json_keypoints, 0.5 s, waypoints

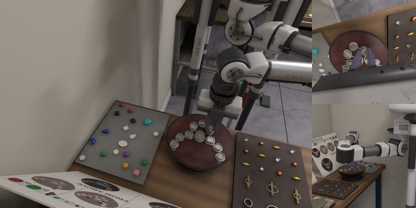R 559 -33 96, 0 -1 -100, 0 100 -1, 16. Camera 994 -75 590, -67 -22 -71, -32 95 1
{"arm": {"points": [558.8, -32.3, 216.1, 558.6, -51.0, 96.2, 558.6, -15.0, 96.0]}}

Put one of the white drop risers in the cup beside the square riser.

{"arm": {"points": [558.8, -32.3, 211.8, 558.7, -58.6, 92.0, 558.5, -7.5, 91.6]}}
